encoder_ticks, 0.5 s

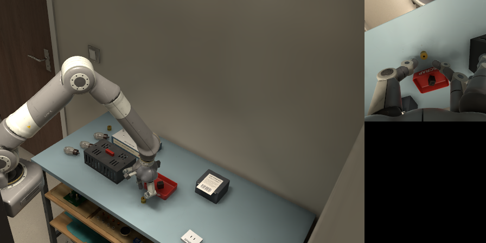R joints 46 41 -6 107 3 40 -127, 402 -390 80, 4 6 -100, 57 82 7, 33, tips 0 -30 176, 30 124 157, 0 27 178, -30 125 157. Torso joints 874. Base. Camera -629 -861 1272, 77 25 -58, 37 -93 9
2575,2512,1985,3268,2084,2499,600,33,0,-30,176,30,124,157,0,27,178,-30,125,157,874,0,0,2048

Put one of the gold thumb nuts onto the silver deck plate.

2585,2560,1999,3262,2104,2442,609,33,0,-30,176,30,124,158,0,26,178,-30,124,157,874,0,0,2048
